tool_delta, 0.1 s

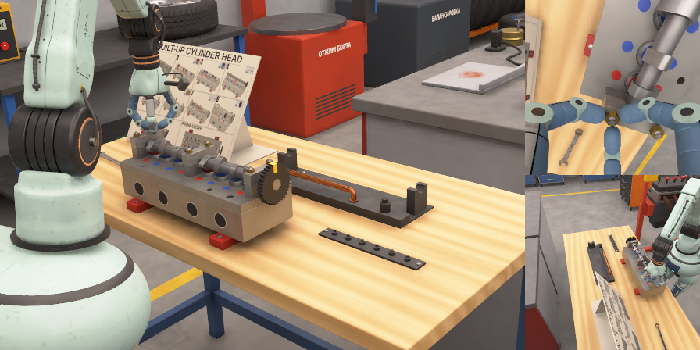R -281 505 1542, -1 100 0, -81 -1 -59, 18, tips 0 -17 132, 15 9 133, -15 8 132. Base. Camera 655, -2 38 92, 100 6 0

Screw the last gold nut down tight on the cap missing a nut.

R500500500500500500498t500503500i498499500m502499500 B500500500
